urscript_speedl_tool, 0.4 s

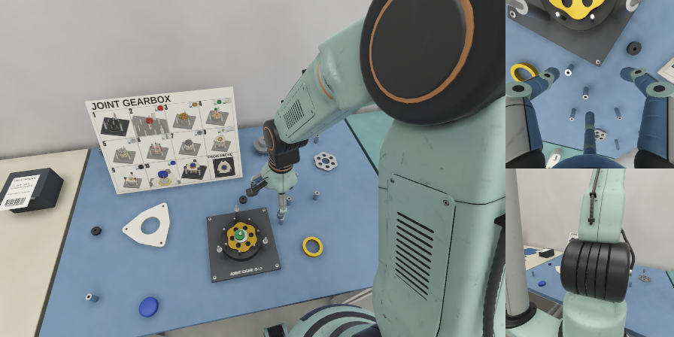R 66 607 354, 0 100 0, -16 0 99, 100, tips 0 -58 147, 50 29 147, -50 29 147. Base. Camera 700, 0 80 60, 100 0 0

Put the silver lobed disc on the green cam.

speedl(in_tool([-0.173, 0.125, 0.036, 0.00, 0.01, -0.26]), a=5)
rq_move(74)
set_thumb([0.000, 0.000, 0.000])
set_index([0.000, 0.000, 0.000])
set_middle([0.000, 0.000, 0.000])
set_base([0.000, 0.000, 0.000])
